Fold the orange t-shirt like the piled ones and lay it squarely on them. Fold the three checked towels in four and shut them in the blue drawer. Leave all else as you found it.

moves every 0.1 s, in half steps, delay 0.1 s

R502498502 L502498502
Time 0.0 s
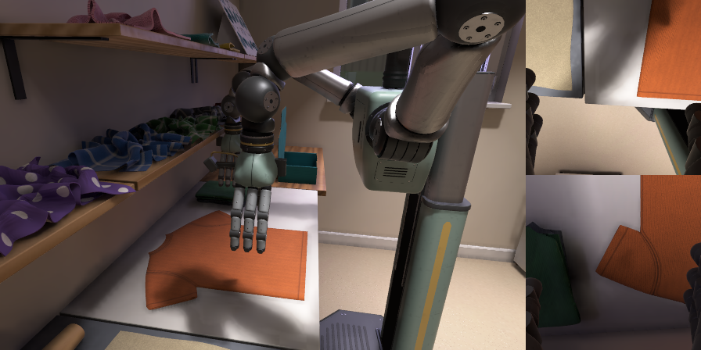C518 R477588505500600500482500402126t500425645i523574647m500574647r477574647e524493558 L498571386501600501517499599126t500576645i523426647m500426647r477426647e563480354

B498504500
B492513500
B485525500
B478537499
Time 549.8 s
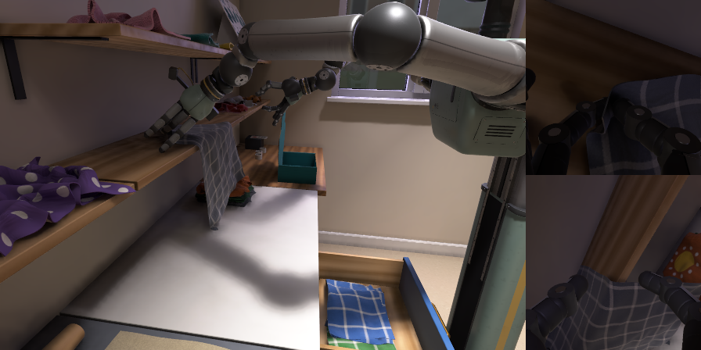C518 R501529543408535518539581544045t500468645i523602629m500530646r477600631e608470587 L439537444424563515502480598000t500508645i523425646m500494648r477415643e549488382

Lt500477487i500498499m500538474r500500499 B500554500
Lt500474484m500541469r500501500 B500545500
Lt500471482m500544464r500503501 B500534500
Lt500469479m500547459r500504502 B500520500
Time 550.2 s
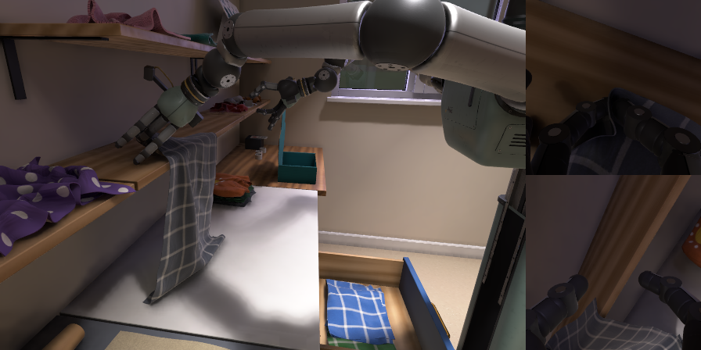C518 R496529519408535518539581544045t500468645i523602629m500530646r477600631e604470564 L434537420424563515502480598000t500508644i523423645m500494648r477419644e544488359

hold
hold
hold
hold
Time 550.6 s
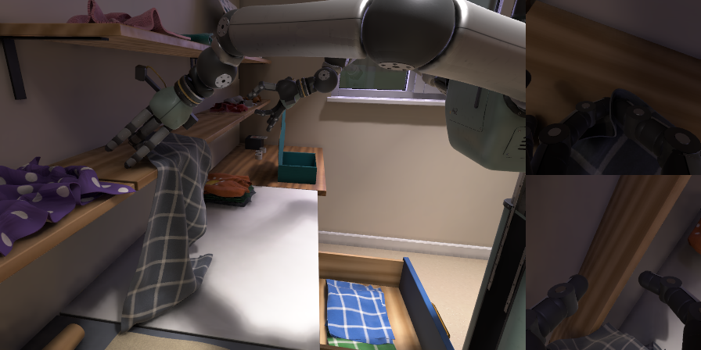C518 R495529514408535518539581544045t500468645i523602629m500530646r477600631e603470560 L433537415424563514502480598000t500508644i523423645m500494648r477421645e543488354

hold
hold
hold
hold
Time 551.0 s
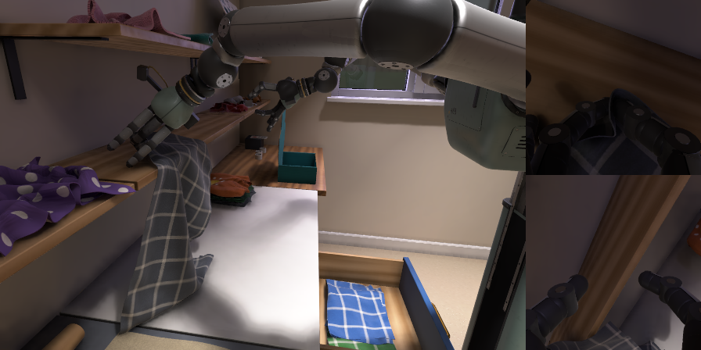C518 R495529515408535518539581544045t500468645i523602629m500530646r477600631e603470560 L434537416424563514502480598000t500508644i523423645m500494648r477423646e543488354

hold
L502498500500500500500
hold
hold
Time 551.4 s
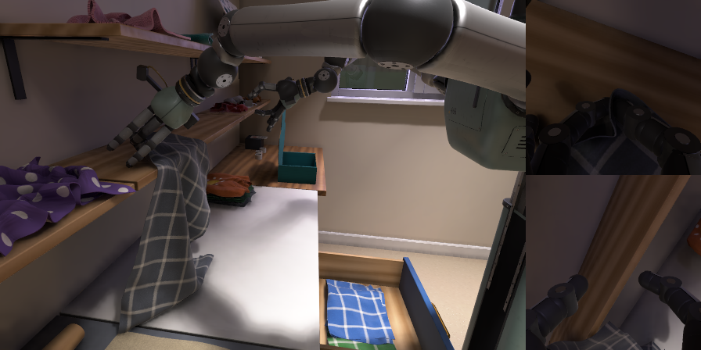C518 R495529515408535518539581544045t500468645i523602629m500530646r477600631e603470560 L434537416424563514502481598000t500508644i523423645m500494648r477423646e543488354

Lt500472482m500545464
hold
Lt500476486i500501501m500539472r500501500
Lt500481490i500504501m500532480r500503501
Lt500485493i500503501m500527485
Li500501500r500501500
Lt500481490i500497499m500532480r500499500
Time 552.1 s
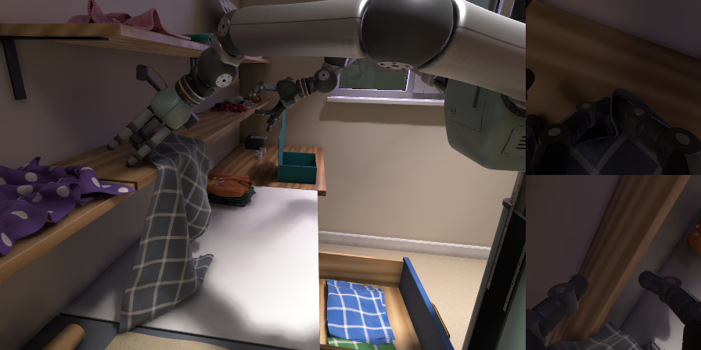C518 R495529515408535518539581544045t500468645i523602629m500530646r477600631e603470560 L434536416424563514502480598000t500508645i523426646m500494648r477424646e543488354

Rt500497500m500503500 Lt500479488m500535476
R503504497504494501500t500494500m500506500e505516511 Lt500484492i500499500m500527484r500499500
R505508497507490503500t500491500m500509500e513530524
R507514496511484504500t500489500m500511500e523542532 Li500499500
R507518494513480505500t500489500m500510500e528548535
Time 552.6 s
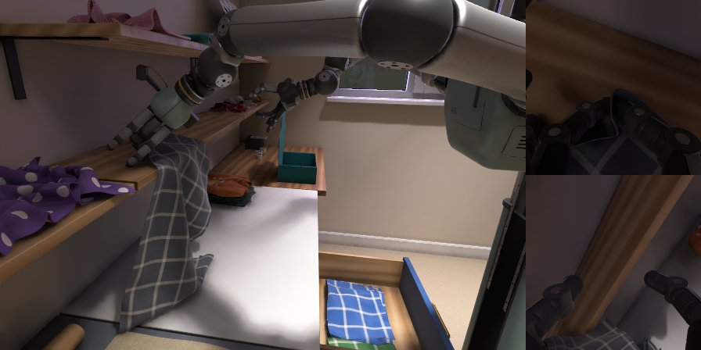C518 R495530514407533514536580549058t500462645i523602629m500537647r477600631e604473562 L434536416424563514502480598000t500508644i523424646m500494648r477423646e543488354

R505520493516478507500e528556535 Lt500482491m500531481r500499499
R504522491518474506500e527556531 Lt500480490m500533479
R504524489518474506500e524552525 Lt500484492m500527484r500500499
R503522485518474508500e516550519 Lm500528483
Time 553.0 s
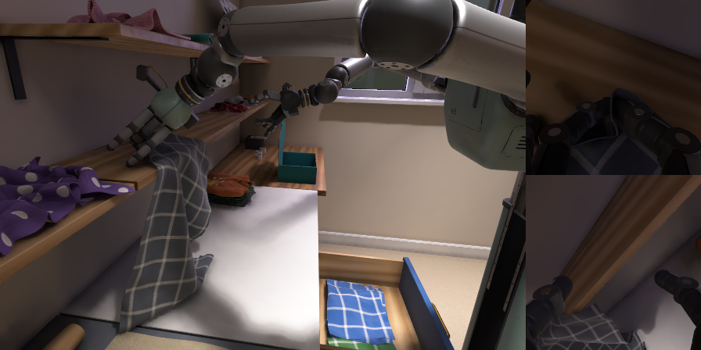C518 R496536512404529502523574563074t500453645i523602629m500545647r477601631e611484570 L434537416424563514502480598000t500508644i523422646m500494648r477423645e543488354

R500522484518472508500e514548515 Lm500527484
R499522484518472508500e511544512
R498522482518474508500e504536507 Lr500499500
R500522482518474508500e496524499
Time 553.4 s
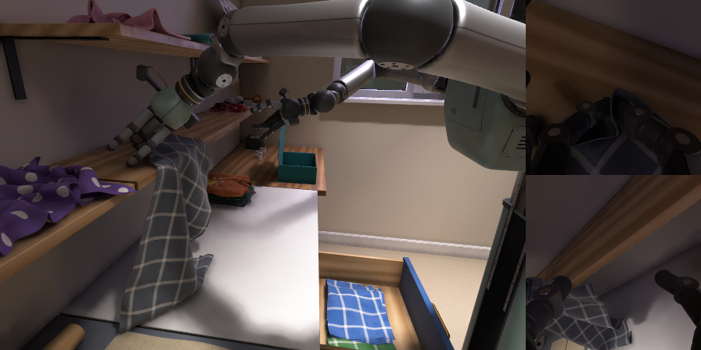C518 R496541509404524486506566575075t500453645i523602629m500545647r477601631e614494573 L434537416424563514502480598000t500508644i523422646m500494648r477423645e543488354

R498522480518474508500e491514498
R495522479516476509500e487514497
R492524475515476511500
R488524474516474515500
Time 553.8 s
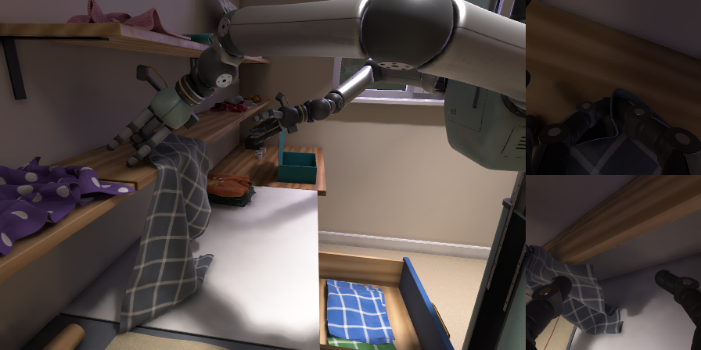C518 R495546504406521471487555582075t500453645i523602629m500545647r477601631e614498573 L434536416424563514502480598000t500508644i523422646m500494648r477422645e543488354

R484524473514474515500
R479524470513476513500
R474524467515476513500
R472524465513476513500
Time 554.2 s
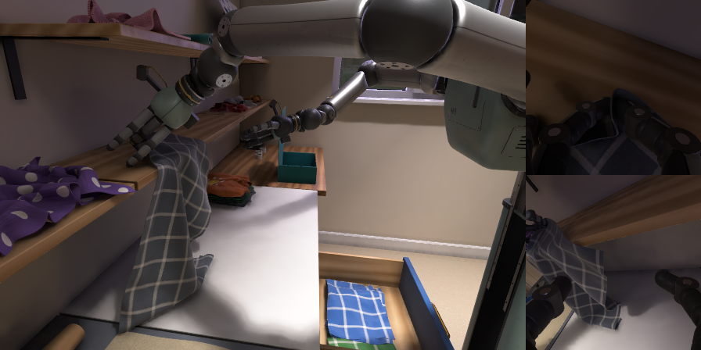C518 R490552498412515456465543583075t500453645i523602629m500545647r477601631e607502570 L434537416424563514502480598000t500508644i523422646m500494648r477422645e543488354

R467522462513476513500
R465522463513478513500
R468520464513480513500
R472518467511482512500
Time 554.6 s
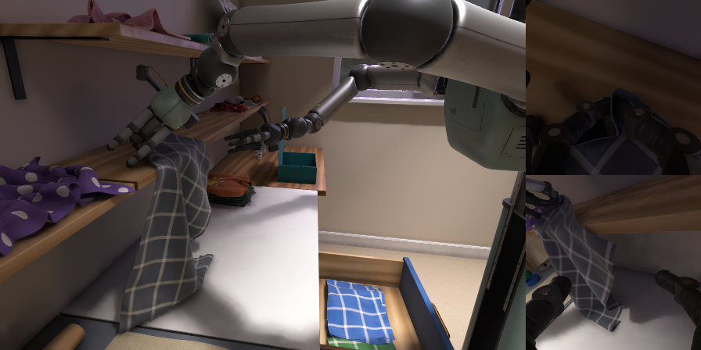C518 R483557489420511442447530579075t500453645i523602629m500545647r477601631e597506564 L433537416424563514502480598000t500508644i523422646m500494648r477422645e543488354

R480512474508486508500
R486506483505490505500
hold
hold
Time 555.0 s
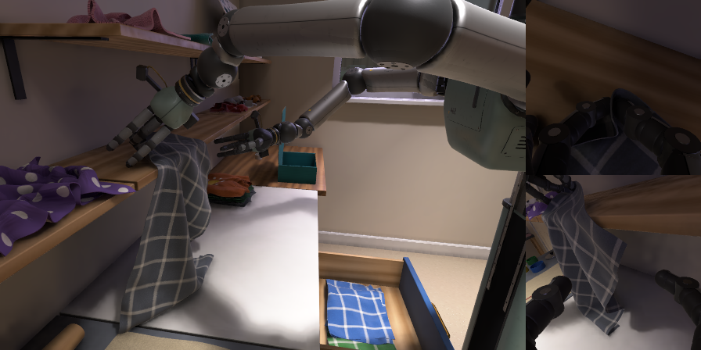C518 R478560484425510434437523575075t500453645i523602629m500545647r477601631e590509558 L433537416424563514502480598000t500508644i523422646m500494648r477422645e543488354

hold
R502498500
R502500500
R500500500
R500498502
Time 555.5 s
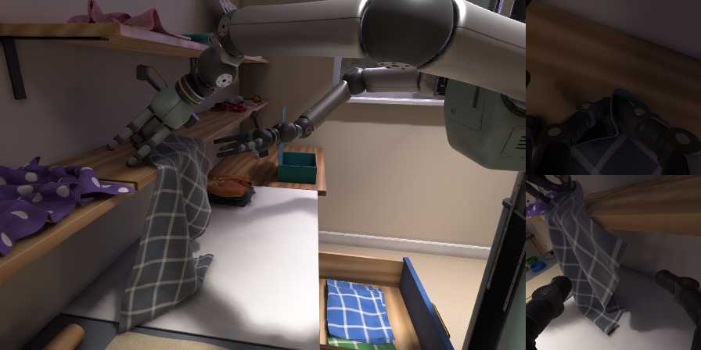C518 R478560484425510434438523575075t500453645i523602629m500545647r477601631e590509558 L434536416424563514502480598000t500508644i523422646m500494648r477422645e543488354

Re492496493
hold
hold
hold
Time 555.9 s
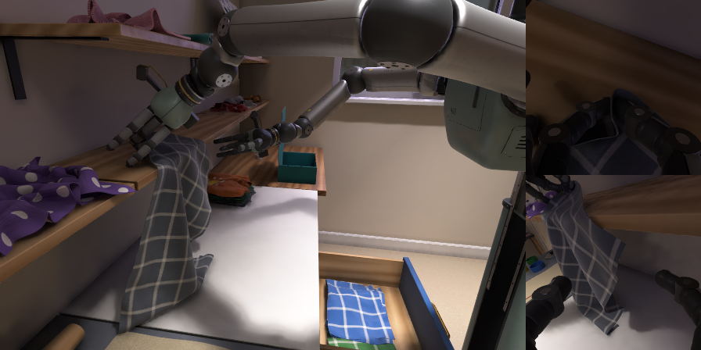C518 R478560485425510435438523575075t500453645i523602629m500545647r477601631e589509557 L434536416424563514502480598000t500508644i523422646m500494648r477422645e543488354

R493498497
R485498497
R478500495
R474500491
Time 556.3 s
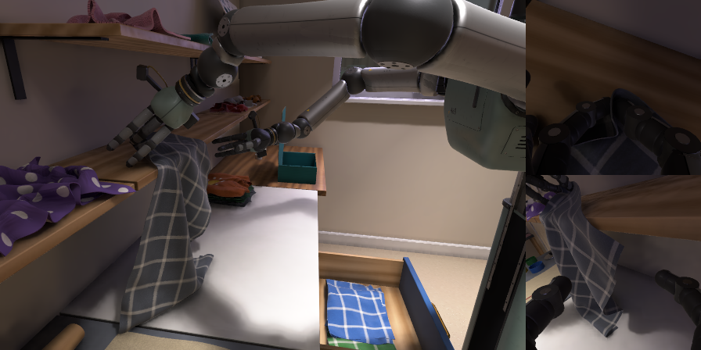C518 R476560484425510435438523575075t500453645i523602629m500545647r477601631e588509556 L434536416424563514502480598000t500508644i523422646m500494648r477422645e543488354

R473500488
R474500485
R480500482
R485498479
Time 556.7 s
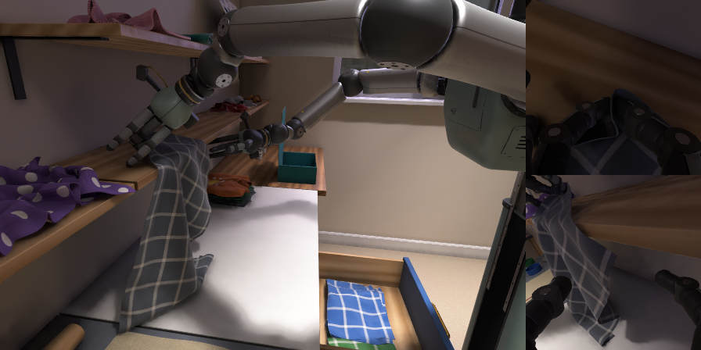C518 R470561482425510434438523575075t500453645i523602629m500545647r477601631e584511552 L433537416424563514502480598000t500508644i523422646m500494648r477422645e543488354

R488498474
R492498471
R496496470
R496496472
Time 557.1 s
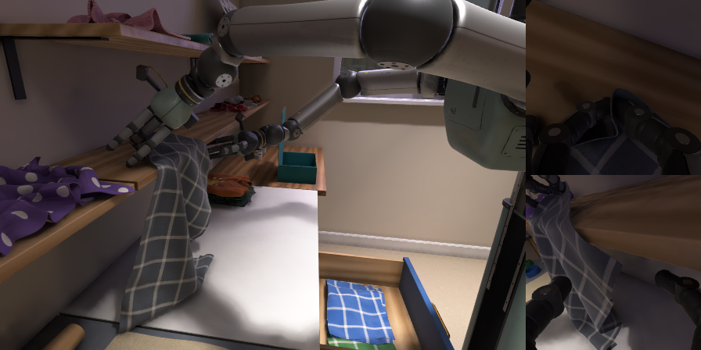C518 R466561477425510434438523575075t500453645i523602629m500545647r477601631e581512548 L433537416424563514502480598000t500508644i523422646m500494648r477422645e543488354

R497496478
R500498482
R502498491
hold
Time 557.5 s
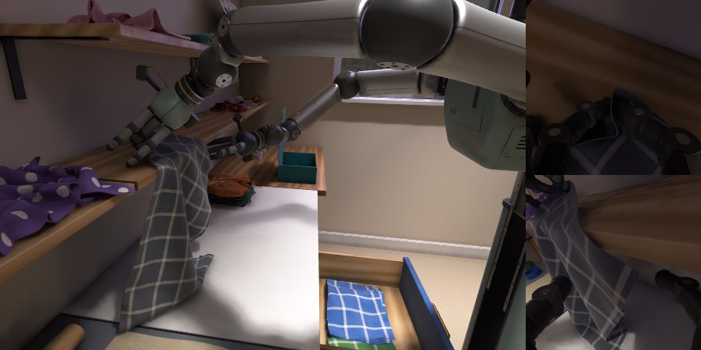C518 R465561471425510435438523575075t500453645i523602629m500545647r477601631e579513545 L433537416424563514502480598000t500508644i523422646m500494648r477422645e543488354

hold
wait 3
R504496501
hold
hold
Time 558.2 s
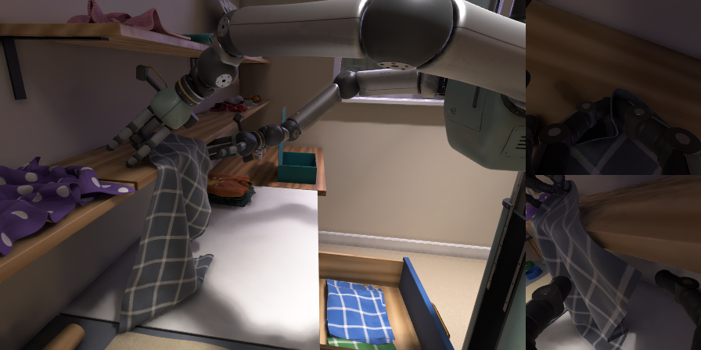C518 R466560471425510435438523575075t500453645i523602629m500545647r477601631e579512545 L433537416424563514502480598000t500508644i523422646m500494648r477422645e543488354

hold
R496496499t500504500m500496500r500502498
R491494498t500505500m500495500
Rt500505500m500495500
Rt500505500m500495500
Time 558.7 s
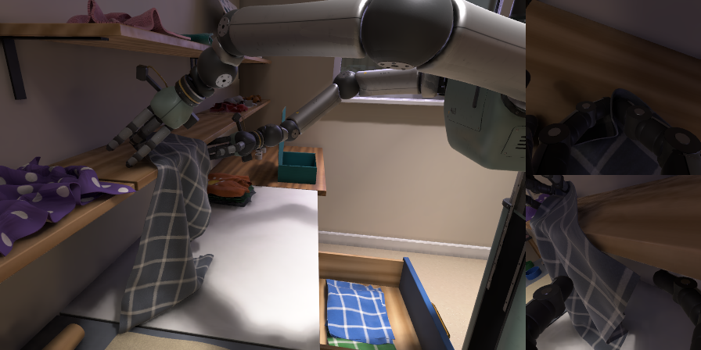C518 R464560471425510435438523575070t500455645i523602629m500542646r477600631e578513545 L433537416424563514502480598000t500508644i523422646m500494648r477422645e543488354

Rt500505500m500495500
Rt500505500m500495500
Rt500505500m500495500
R502496500t500505500m500495500
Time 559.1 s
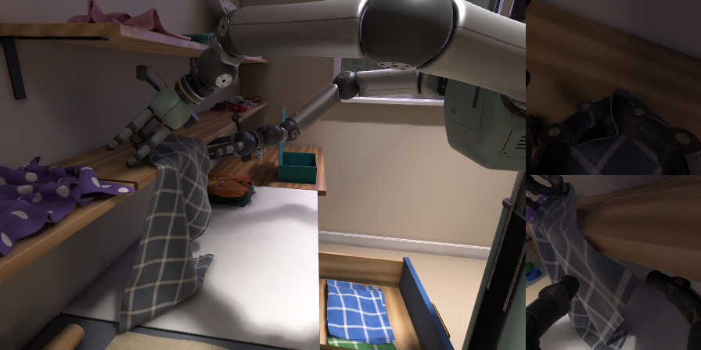C518 R464560471425510435438523575059t500460645i523602629m500537647r477600632e578513545 L433537416424563514502480598000t500508644i523422646m500494648r477422645e543488354

Rt500505500m500495500
Rt500505500m500495500
Rt500505500m500495500
R502496500t500505500m500495500
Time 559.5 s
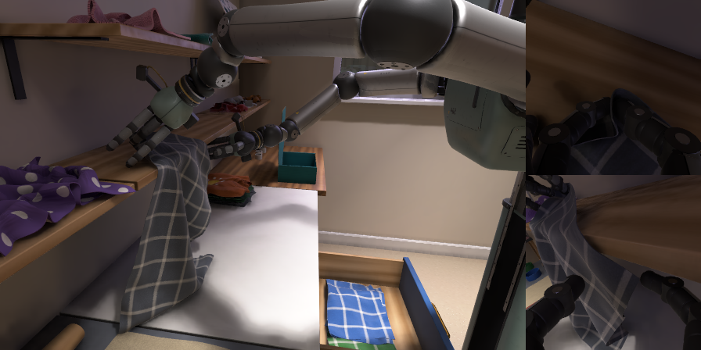C518 R464560471425510435438523575048t500466645i523602629m500531647r477600632e578513545 L433537416424563514502480598000t500508644i523422646m500494648r477422645e543488354

Rt500505500m500495500
Rt500505500m500495500
Rt500505500m500495500
Rt500505500m500495500
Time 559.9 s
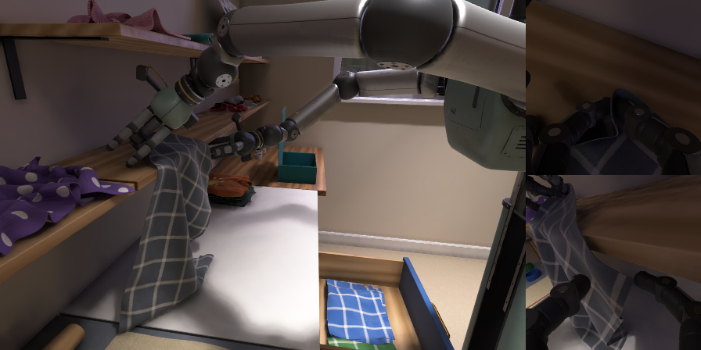C518 R464560471425510435438523575037t500471645i523602629m500525647r477600632e578513545 L433537416424563514502480598000t500508644i523422646m500494648r477422645e543488354

Rt500505500m500495500
Rt500505500m500495500
Rt500505500m500495500
Rt500505500m500495500
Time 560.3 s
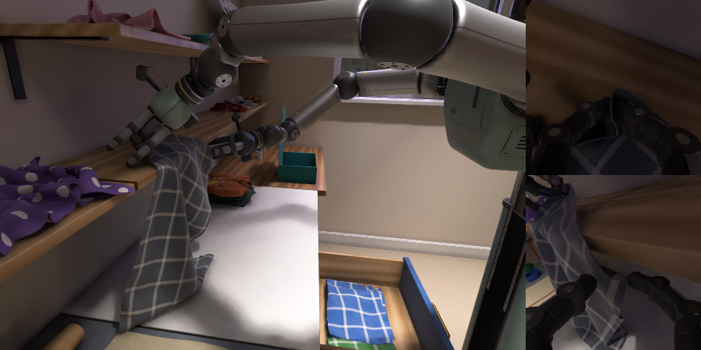C518 R464560471425510435438523575026t500476645i523602629m500520647r477600632e578513545 L433537416424563514502480598000t500508644i523422646m500494648r477422645e543488354

Rt500505500m500495500
Rt500505500m500495500
Rt500505500m500495500
Rt500505500m500495500
